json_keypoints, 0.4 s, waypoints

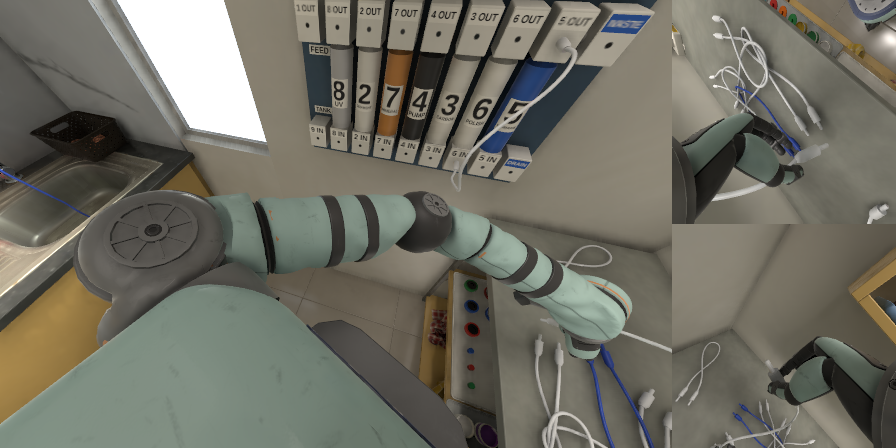R 561 -254 1330, 6 4 -100, 47 -88 0, 2, tips 14 30 104, 13 50 106, 6 38 53. L 458 -255 965, 75 -15 -64, 55 67 49, 25, tips 13 -20 105, 18 -58 105, 3 -58 105. Base. Head 40 52. Camera 65 47 1485, 45 40 -80, 64 -77 -2
{"right": {"points": [554.5, -258.6, 1450.0, 556.0, -244.9, 1330.4, 566.3, -263.9, 1330.3], "thumb": [13.9, 29.6, 104.1], "index": [13.1, 49.8, 105.6], "middle": [5.6, 37.9, 52.7]}, "left": {"points": [367.6, -236.4, 1041.6, 470.5, -239.6, 975.9, 445.4, -270.2, 953.8], "thumb": [12.9, -20.3, 104.5], "index": [17.8, -58.1, 105.4], "middle": [3.1, -58.4, 105.0]}, "base": [0.0, 0.0, 0.000], "head": [0.698, 0.908]}

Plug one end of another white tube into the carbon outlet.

{"right": {"points": [554.1, -259.5, 1450.2, 555.9, -246.7, 1330.5, 565.4, -264.3, 1330.4], "thumb": [16.2, 55.6, 91.4], "index": [18.5, 23.2, 92.6], "middle": [5.5, 37.4, 53.1]}, "left": {"points": [373.5, -237.5, 1035.1, 476.6, -241.6, 969.7, 451.2, -272.3, 947.5], "thumb": [12.9, -20.5, 104.5], "index": [17.7, -58.4, 105.4], "middle": [3.1, -58.7, 105.1]}, "base": [0.0, 0.1, 0.000], "head": [0.700, 0.907]}
